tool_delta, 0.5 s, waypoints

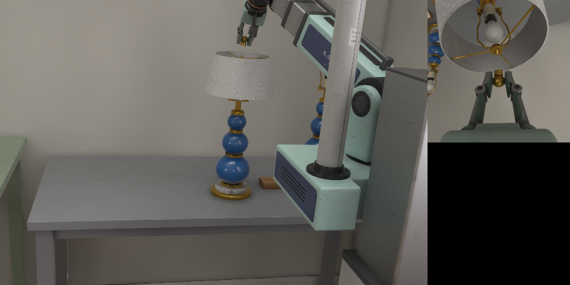R 112 156 1725, -15 79 59, -99 -13 -8, 24. Base. Camera 1412, 2 29 96, 100 -7 0

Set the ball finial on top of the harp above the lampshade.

R525503503506498484476 B500500500
